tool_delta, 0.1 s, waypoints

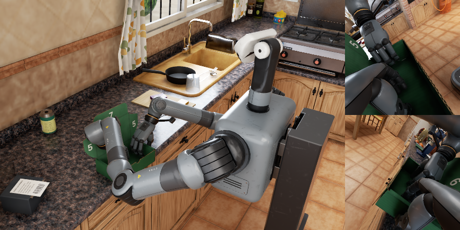R -92 939 1287, -1 100 -2, -65 -2 -76, 18, tips 17 31 122, 25 65 124, 6 67 123, -14 67 120. L -188 944 1183, 3 99 -16, -55 -12 -83, 30, tips 17 -23 124, 26 -70 125, 6 -69 124, -15 -73 121. Base. Camera 1866, 2 50 87, 100 -4 0

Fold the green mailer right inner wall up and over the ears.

R496500499496500499482t503524491i499484495m500494498r500498500 L500500515497504501502t500500500i500499500m500496502r498485501 B500500500
